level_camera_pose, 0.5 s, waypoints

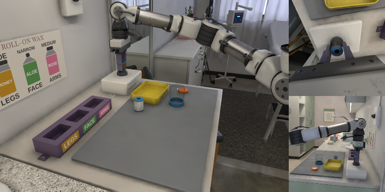R -98 287 892, 0 100 0, -27 0 -96, 36. Base. Camera 385, 0 43 90, 100 0 0
R476572473500600500473500404036 B500500500

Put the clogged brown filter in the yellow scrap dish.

R476568473500600500473500404000
